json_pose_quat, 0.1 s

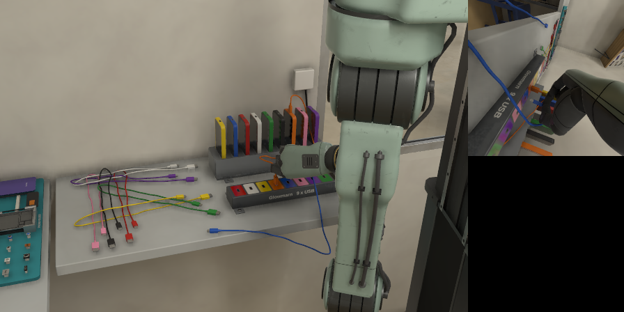R 125 -547 939, 19 -91 -37, 98 19 4, 0, tips 23 48 130, 26 62 132, 8 55 74, -14 52 66. Camera 285 672 1612, -2 -88 -47, -100 2 -1
{"arm": {"position": [0.125, -0.547, 0.939], "rotation": [0.442, 0.534, 0.634, -0.344], "gripper": 0.000, "thumb": [0.023, 0.048, 0.130], "index": [0.026, 0.062, 0.132], "middle": [0.008, 0.055, 0.074], "ring": [-0.014, 0.052, 0.066]}}

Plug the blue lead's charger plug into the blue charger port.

{"arm": {"position": [0.124, -0.548, 0.939], "rotation": [0.441, 0.535, 0.633, -0.345], "thumb": [0.024, 0.063, 0.120], "index": [0.028, 0.047, 0.121], "middle": [0.008, 0.055, 0.075], "ring": [-0.014, 0.052, 0.067]}}
